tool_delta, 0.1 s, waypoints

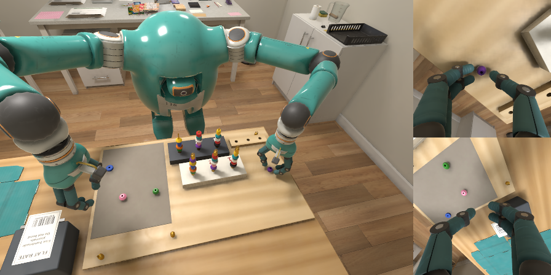R -250 450 226, 0 100 0, -23 0 -97, 22, tips 0 -21 146, 12 19 147, -12 19 147. L 255 584 410, 1 100 1, -86 1 51, 27, tips 0 22 145, 12 -22 146, -12 -21 147. Base. Camera 622, 4 74 67, 100 -5 0

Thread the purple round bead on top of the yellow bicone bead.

R500500500500500498500t500500500i500500500m500500500 L500500510500500500492t500495500i500504500m500505500 B500500500
